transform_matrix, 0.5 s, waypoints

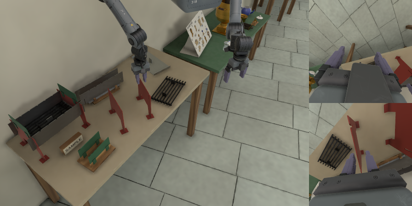R 267 -487 993, 1 0 -100, 0 -100 0, 32. L 533 -46 1071, 0 0 -100, 0 -100 0, 94. Base. Camera 1345 -858 1937, -65 27 -71, 39 92 -1
right matrix: 1.000 0.002 0.006 0.267 0.002 -1.000 0.001 -0.487 0.006 -0.001 -1.000 0.993; gripper: 0.032
left matrix: 1.000 0.000 0.000 0.533 0.000 -1.000 0.000 -0.046 0.000 0.000 -1.000 1.071; gripper: 0.094
base: 0.000 0.000 0.000

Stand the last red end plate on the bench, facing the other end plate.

right matrix: 0.996 0.091 -0.003 0.310 0.091 -0.996 0.003 -0.668 -0.002 -0.004 -1.000 0.980
